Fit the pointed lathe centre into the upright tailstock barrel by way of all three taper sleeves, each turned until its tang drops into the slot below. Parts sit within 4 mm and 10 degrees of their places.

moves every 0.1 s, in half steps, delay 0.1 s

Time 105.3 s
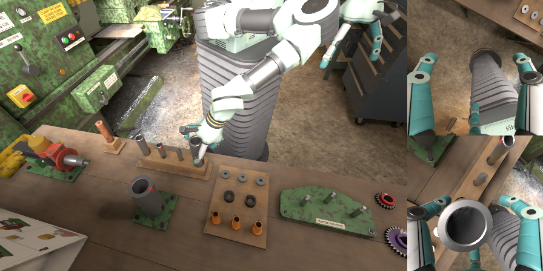C548 R483632354460591509517498598098t500443647i549529646m451528647e561544378 L591570384500600500421500439142t500582647i571459647m429459647e632522441

R500466500
R498454501499504498500
R501446502495514494500
R501440502493524488500
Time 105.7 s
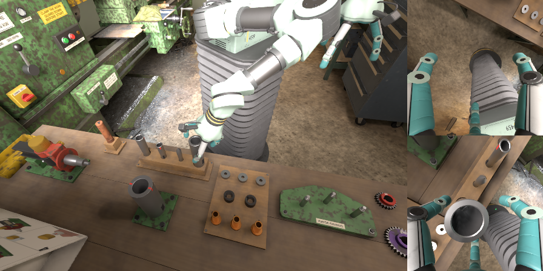C548 R483627353460591509518498598098t500443647i549529646m451528647e561542379 L591570384500600500421500439142t500582647i571459647m429459647e632522441

R503440500490534485500
R502440499487540482500
R502444496486544480500
R501448494486546480500
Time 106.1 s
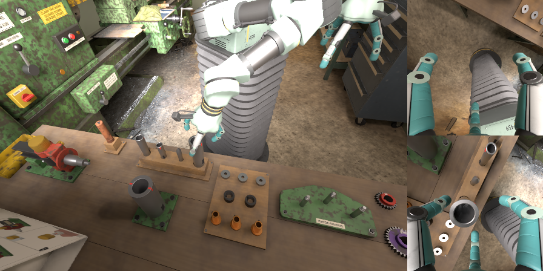C548 R484618353469595510534501594098t500443647i549529646m451528647e558533379 L591570384500600500421500439142t500582647i571459647m429459647e632522441

R498452491486546480500
R497458490486546480500
R493466488485544479500
R490474488485544479500
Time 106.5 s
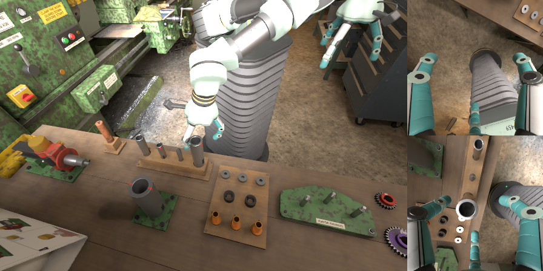C548 R484611351482598508557503582098t500443647i549529646m451528647e552525377 L591570384500600500421500439142t500582647i571459647m429459647e632522441

R488482489486542480500
R491488492487540482500e460480484
R495492497490532485500
R497494500492524491500
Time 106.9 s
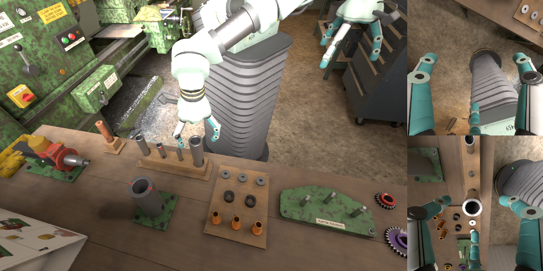C548 R483608349496600503577501563098t500443647i549529646m451528647e543520374 L591570384500600500421500439142t500582647i571459647m429459647e632522441

hold
hold
R500496503499502498500
hold
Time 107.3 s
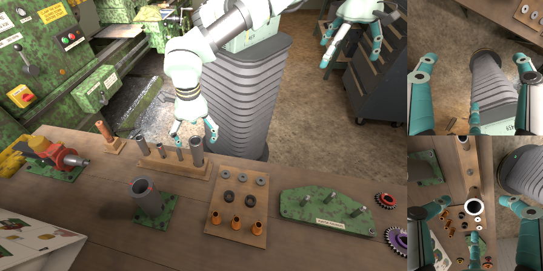C548 R483607348499600500582500557098t500443647i549529646m451528647e542519373 L591570384500600500421500439142t500582647i571459647m429459647e632522441

hold
R498508504t500501500i498498500m502499500
R498518504t500509500i490494500m510495500
R498528504t500511500i489494500m511494500
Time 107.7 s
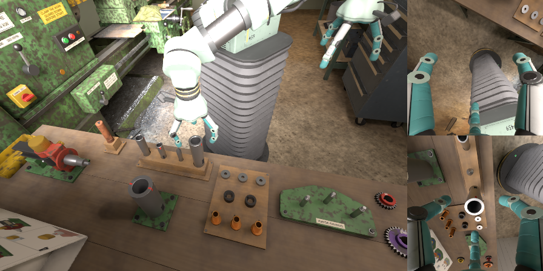C548 R483607348500600500582500557098t500443647i549529646m451528647e541519373 L591570384500600500421500439142t500582647i571459647m429459647e632522441

R500530503t500510500i489494500m511494500
R500530503t500508500i490494500m510494500
R501528504t500510500i496497500m504497500
R501518504t500504500i496498500m504497500
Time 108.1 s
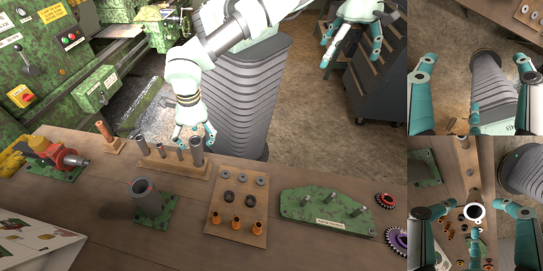C548 R482613348500600500582500557069t500456647i536521647m464521647e541523370 L591570384500600500421500439142t500582647i571459647m429459647e632522441

Rt500505500i498499500m502499500
R500500503t500506499i491495498m510495498
Rt500503500i498499500m501500500
hold
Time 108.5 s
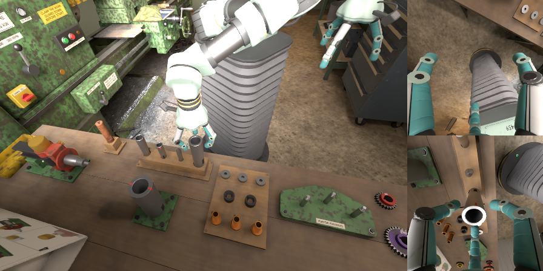C548 R482615348500600500582500557056t500463646i531518646m470518646e541525370 L591570384500600500421500439142t500582647i571459647m429459647e632522441

Rm497502501
Rt500505500i496498500m504498500
Ri496498500m504497500
Rt500505500m504497500
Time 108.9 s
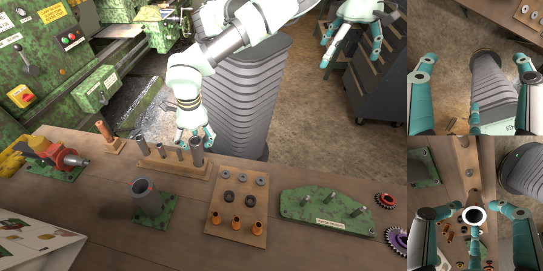C548 R482615348500600500582500557057t500464647i531518646m468519647e541525370 L591570384500600500421500439142t500582647i571459647m429459647e632522441

Rt500505500i496498500m504497500
Rt500505500i496498500m504498500
Rt500505500i496498500m504498500
Rt500499500i496498500m504498500
